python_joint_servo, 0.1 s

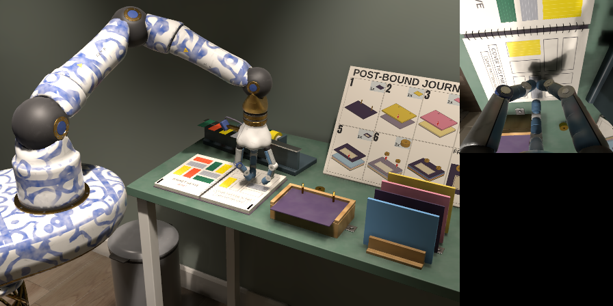R joints -36 64 -63 94 64 67 -41, 558 -24 43, -2 5 -100, 100 -9 -2, 21, tips 0 -9 147, 7 4 147, -33 19 147. Torso joints 507. Base. Camera -172 -1185 762, 45 78 -43, 86 -50 -1
arm.servo_j([-0.623, 1.116, -1.103, 1.641, 1.125, 1.170, -0.720])
arm.gripper.move(0.021)
arm.move_thumb(0.000, -0.009, 0.147)
arm.move_index(0.007, 0.004, 0.147)
arm.move_middle(-0.033, 0.019, 0.147)
torso.move(0.507)
base.move(0.000, 0.000, 0.000)

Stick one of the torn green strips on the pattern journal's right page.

arm.servo_j([-0.574, 1.102, -1.105, 1.591, 1.154, 1.286, -0.517])
arm.gripper.move(0.043)
arm.move_thumb(0.000, -0.025, 0.147)
arm.move_index(0.021, 0.012, 0.147)
arm.move_middle(-0.041, 0.024, 0.147)
